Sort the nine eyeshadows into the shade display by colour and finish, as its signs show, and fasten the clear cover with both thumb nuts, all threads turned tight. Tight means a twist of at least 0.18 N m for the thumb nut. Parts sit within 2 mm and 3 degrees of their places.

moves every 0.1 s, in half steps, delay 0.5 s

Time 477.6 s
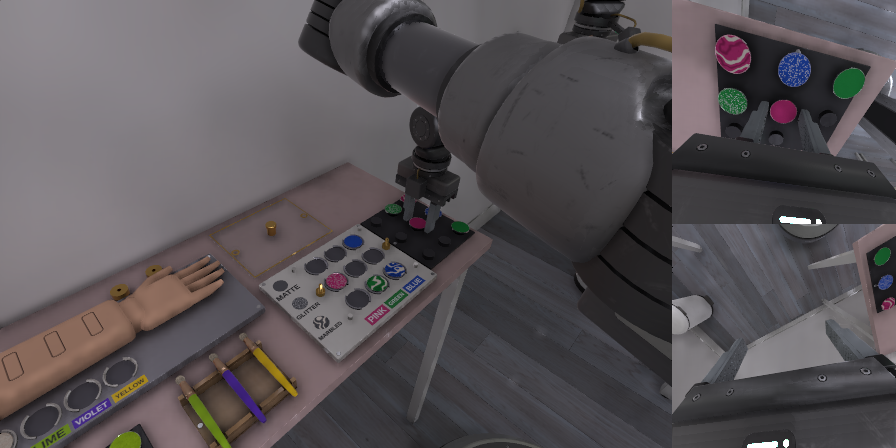C539 R616579446500600500411500454110e674494433 L543629407500600500570500429042e503529372

L488462491
L459454475
L432460457
L410474444
L402490438
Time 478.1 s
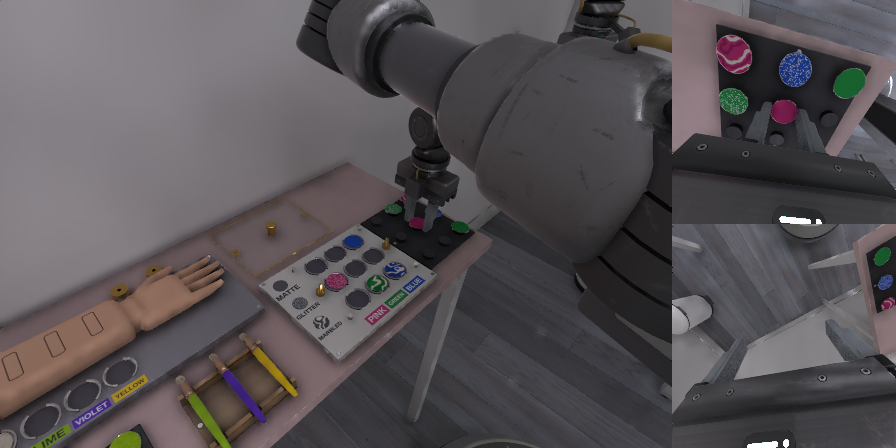C539 R616579446500600500411500454110e674494433 L543629407500600500570500428035e503529372

L399500437
L403500440e425486426
L401500441
L403500440
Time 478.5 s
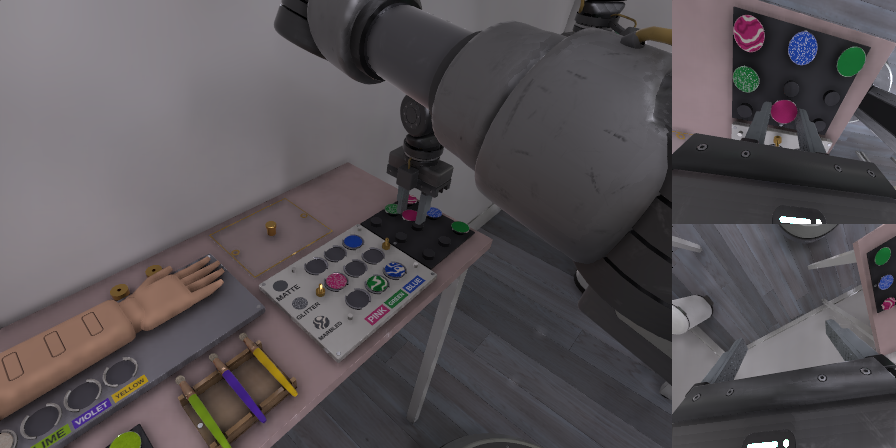C539 R616579446500600500411500454110e674494433 L534621401500600501570500429035e491522364

L403506440
L411512446
L439524462
L466528479
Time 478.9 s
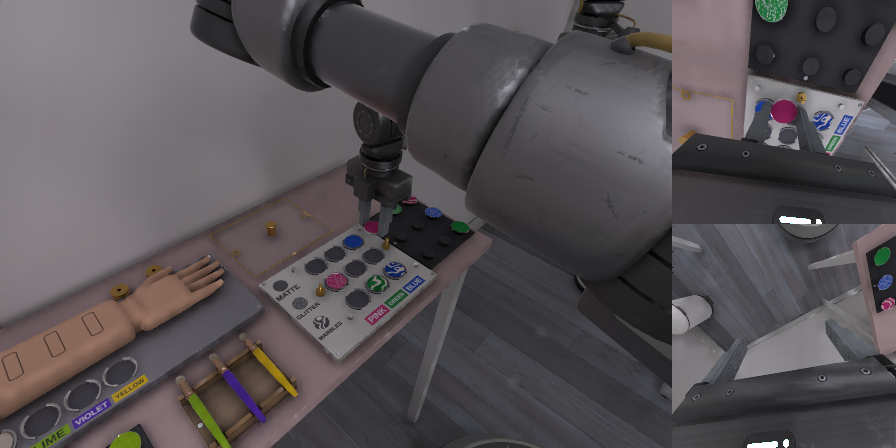C539 R616579446500600500411500454110e674494433 L514620389501600501570500428035e475520349

L488520491
L496508498499500503500
hold
hold
